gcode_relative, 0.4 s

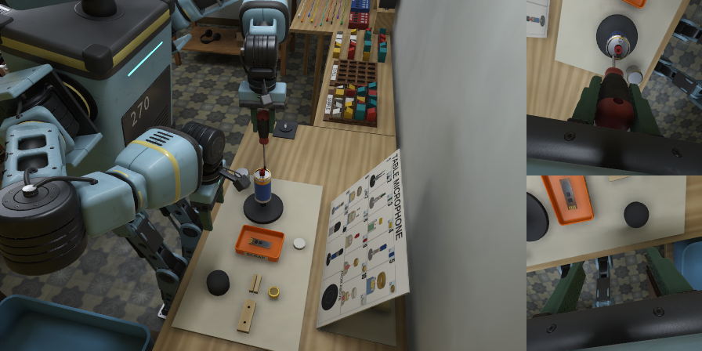R 334 -218 251, 0 -1 -100, 3 -100 1, 74. L 395 25 327, 1 -1 -100, -99 -13 -1, 31. Base. Camera 582 -687 889, -18 68 -71, 97 24 -2

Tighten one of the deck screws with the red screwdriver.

T2 G91 G1 X1.4 Y0.8 Z-0.2 A0.1 B0.3 C47.8 S0.0
